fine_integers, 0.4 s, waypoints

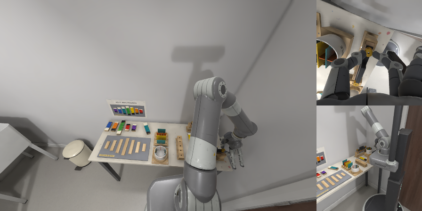R 322 -400 145, 0 0 -100, -100 -9 0, 16, tips 0 -20 175, 30 125 157, 0 19 178, -30 125 157. Base. Camera 22 146 923, 73 -10 -67, -13 -99 0
32168,-39997,14494,-23187,21169,3,1612,0,-2049,17547,3034,12483,15682,0,1892,17826,-3034,12466,15685,0,0,0

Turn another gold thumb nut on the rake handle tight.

32228,-39812,14151,-11562,29230,39,1670,0,-2088,17677,3034,12607,15624,0,1894,17819,-3034,12458,15693,-5,-1,1
